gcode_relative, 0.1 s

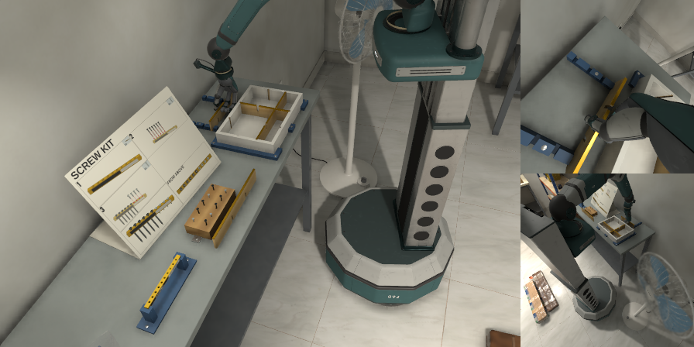R 656 -2 891, 22 53 -82, -42 -70 -57, 0, tips 52 47 116, 20 41 116, 5 43 114. Base. Camera 350 1278 1837, 11 -71 -70, -99 -7 -8

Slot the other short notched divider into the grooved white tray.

G91 G1 X-0.1 Y0.0 Z-0.5
